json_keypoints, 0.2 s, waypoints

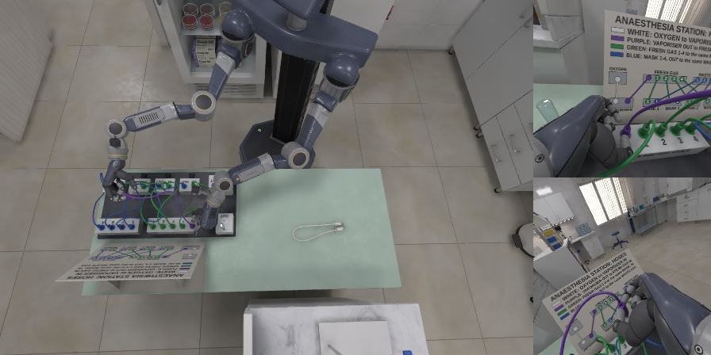R 786 -246 1021, 30 78 -55, 94 -35 0, 3, tips 18 33 107, 18 57 108, 6 45 63, -10 43 55, -22 42 50. L 748 -58 823, 42 -54 -73, -78 -63 2, 14, tips 18 -26 106, 17 -68 108, 7 -43 74, -10 -40 66, -21 -39 60. Base. Camera 831 268 1963, -33 -13 -93, -46 89 4
{"right": {"points": [750.7, -339.7, 1086.5, 775.5, -241.6, 1021.1, 797.3, -249.8, 1021.1], "thumb": [17.9, 32.9, 106.9], "index": [18.4, 57.5, 107.8], "middle": [6.4, 44.9, 62.8], "ring": [-10.1, 42.8, 55.5], "little": [-22.1, 42.1, 50.3]}, "left": {"points": [698.0, 6.2, 910.9, 735.1, -69.2, 823.5, 761.8, -47.6, 823.0], "thumb": [17.6, -26.3, 106.5], "index": [17.1, -67.8, 107.8], "middle": [6.6, -43.4, 73.9], "ring": [-9.6, -40.2, 65.9], "little": [-21.3, -39.2, 59.6]}, "base": [0.0, 0.0, 0.000]}

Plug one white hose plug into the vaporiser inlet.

{"right": {"points": [750.5, -339.7, 1086.6, 776.9, -242.2, 1021.0, 795.6, -249.3, 1021.1], "thumb": [18.4, 39.4, 104.5], "index": [19.6, 49.1, 103.0], "middle": [6.2, 44.1, 63.2], "ring": [-10.7, 42.3, 55.9], "little": [-21.7, 42.1, 50.2]}, "left": {"points": [697.3, 6.6, 912.0, 734.5, -68.7, 824.7, 760.9, -47.4, 824.1], "thumb": [17.5, -26.3, 106.5], "index": [17.0, -67.7, 107.8], "middle": [6.6, -43.5, 74.1], "ring": [-9.7, -40.6, 65.4], "little": [-21.0, -39.0, 59.0]}, "base": [0.0, 0.1, 0.000]}
